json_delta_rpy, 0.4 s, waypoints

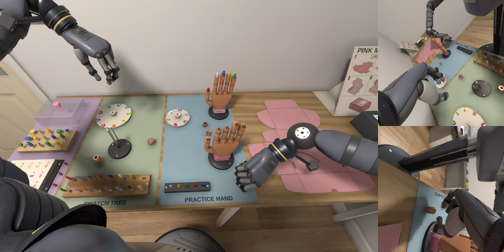R 380 -64 42, 12 56 -82, -98 21 0, 15, tips 17 25 107, 17 68 108, 6 43 74, -10 40 66, -21 39 60. L 440 410 276, 0 0 -100, -8 100 0, 28, tips 15 -25 125, 24 -68 125, 7 -69 125, -10 -40 66, -21 -39 60. Base. Head 19 50. Camera 123 25 552, 61 21 -77, 32 -95 0

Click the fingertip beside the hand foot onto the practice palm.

{"right": {"position": {"x": 1.5, "y": 0.8, "z": -24.8}, "rotation": {"roll": 0.0, "pitch": 0.3, "yaw": 0.0}, "thumb": {"thumb_x": 0.0, "thumb_y": 1.0, "thumb_z": 0.0}, "index": {"index_x": -0.8, "index_y": -0.1, "index_z": 0.0}, "middle": {"middle_x": 0.0, "middle_y": 0.8, "middle_z": -0.8}, "ring": {"ring_x": 0.0, "ring_y": 0.1, "ring_z": 0.0}, "little": {"little_x": 0.2, "little_y": -0.1, "little_z": 0.0}}, "left": {"position": {"x": 0.2, "y": -0.2, "z": -0.2}, "rotation": {"roll": 0.3, "pitch": 0.0, "yaw": -0.1}, "grip": 0.30, "thumb": {"thumb_x": 0.0, "thumb_y": -0.1, "thumb_z": 0.0}, "index": {"index_x": 0.0, "index_y": 0.1, "index_z": 0.0}, "ring": {"ring_x": 0.0, "ring_y": -0.1, "ring_z": -0.1}, "little": {"little_x": 0.2, "little_y": 0.0, "little_z": 0.1}}, "base": {"forward": 0.1, "left": 0.0, "turn_left": 0.0}, "head": {"pan": -0.8, "tilt": 0.2}}
